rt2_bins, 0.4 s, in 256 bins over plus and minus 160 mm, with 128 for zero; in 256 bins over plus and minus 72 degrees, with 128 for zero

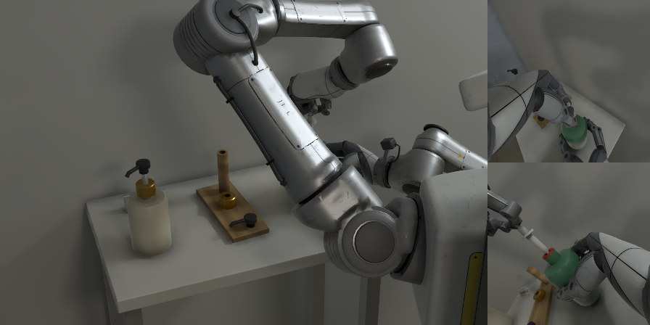R 512 295 78, -5 96 -26, 100 5 0, 71, tips 11 7 134, 26 93 135, 7 94 135, -11 95 131. L 512 296 206, 44 -3 -90, -12 -99 -2, 0, tips 18 -42 122, 19 -60 124, 7 -48 67, -11 -46 60. Camera -927 378 952, 86 3 -51, 2 -100 -3

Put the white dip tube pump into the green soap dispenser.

0 128 128 128 128 128 128 118 128 128 128 128 128 128 128 128 128 128 128 128 128 127 102 128 128 128 255 128 128 128 128 128 128 128 128 128 128 128 128
